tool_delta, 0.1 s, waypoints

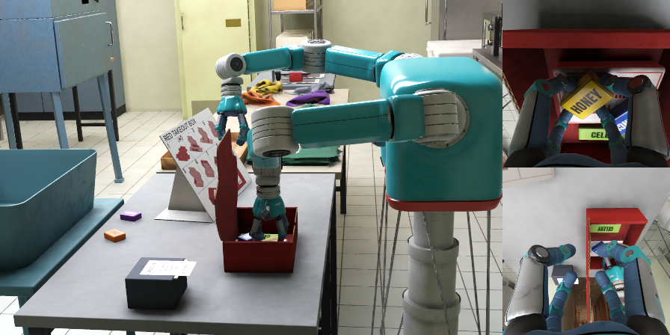R -72 456 1854, -1 94 -34, 63 -26 -73, 39, tips 0 -26 123, 27 0 123, 0 26 123, -27 0 123. L 18 662 1601, -1 100 1, -78 0 -63, 51, tips 0 32 123, 24 0 123, 0 -33 123, -25 0 123. Base. Camera 714, -1 28 96, 100 4 0

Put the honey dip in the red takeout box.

R501500500500500500499t500500500i500500500m500500500r500500500 L500500501500500500508t500505500i505500499m500495500r495500500
